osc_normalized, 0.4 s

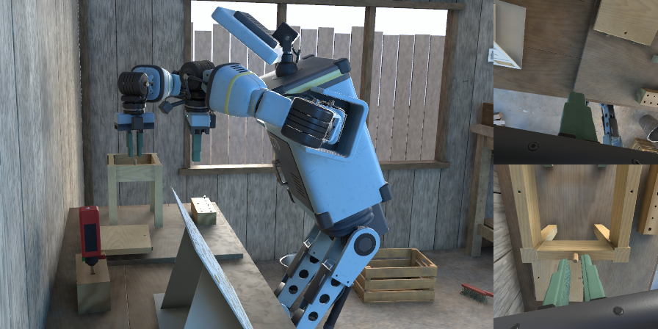R 561 -9 1052, -1 -1 -100, -97 -24 1, 16. L 419 321 1104, 1 -12 -99, 1 -99 12, 0. Base. Camera 623 1818 1405, -21 -95 -21, -98 21 2

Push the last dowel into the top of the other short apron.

[0.002, 0.001, 0.001, 0.000, 0.000, 0.000, 1.00, 0.000, 0.000, 0.000, 0.000, 0.000, 0.000, 1.00, 0.000, 0.000, 0.000]
